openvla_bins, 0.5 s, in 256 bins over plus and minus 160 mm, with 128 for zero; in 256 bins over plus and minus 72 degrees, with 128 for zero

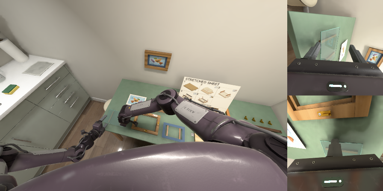R -152 205 835, -12 24 96, -29 92 -27, 0. L -310 206 781, 21 -42 88, 12 -88 -45, 82. Base. Camera 826, 0 -57 -82

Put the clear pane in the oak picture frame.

128 130 132 128 128 128 3 133 113 141 128 128 128 190 128 128 128
